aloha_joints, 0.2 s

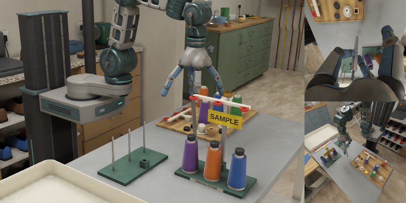R joints -13 15 6 103 0 72 46, 566 24 1025, 0 0 -100, 66 -75 0, 6, tips 0 -11 157, 100 0 155, 0 14 157, -101 0 154. Torso joints 574. Base. Camera 1130 -1015 1398, -55 77 -33, 81 58 1
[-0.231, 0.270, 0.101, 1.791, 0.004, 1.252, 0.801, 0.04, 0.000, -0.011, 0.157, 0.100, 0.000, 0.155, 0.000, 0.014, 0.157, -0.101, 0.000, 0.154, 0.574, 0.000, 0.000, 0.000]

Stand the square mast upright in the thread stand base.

[-0.229, 0.270, 0.104, 1.786, 0.004, 1.254, 0.801, 0.00, 0.000, 0.003, 0.148, 0.097, 0.000, 0.155, 0.000, -0.010, 0.142, -0.098, 0.000, 0.156, 0.574, 0.000, 0.000, 0.000]
